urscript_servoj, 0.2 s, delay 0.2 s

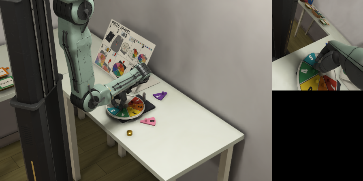R joints -64 -3 94 37 -98 -98, 111 336 59, 0 0 -100, -97 25 0, 0, tips 20 45 149, 21 70 150, 8 54 76, -13 51 68. Torso joints 811. Base. Camera 735 -1331 1367, -25 79 -56, 95 30 0
servoj([-1.1216, -0.0493, 1.6435, 0.6419, -1.7083, -1.7165])
rq_move(255)
set_thumb([0.020, 0.045, 0.149])
set_index([0.021, 0.070, 0.150])
set_middle([0.008, 0.054, 0.076])
set_ring([-0.013, 0.051, 0.068])
set_torso([0.811])
set_base([0.000, 0.000, 0.0000])

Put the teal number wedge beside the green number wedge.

servoj([-1.1215, -0.0433, 1.6349, 0.6395, -1.7204, -1.7367])
set_thumb([0.020, 0.052, 0.146])
set_index([0.022, 0.063, 0.148])
set_base([0.000, 0.000, -0.0001])
